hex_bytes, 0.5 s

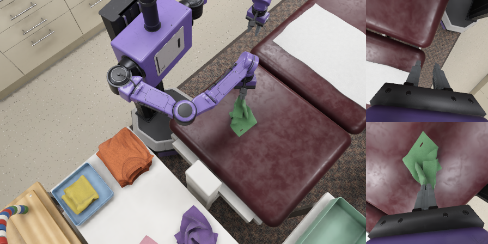R 241 1151 629, 4 98 -20, -100 5 3, 2. L 313 1082 959, 0 100 0, -80 0 60, 32. Base. Camera 2024, -3 92 40, 100 4 0

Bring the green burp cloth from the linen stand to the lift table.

4D283B9F477D7C57EEF47800800800800800800A7D800800800
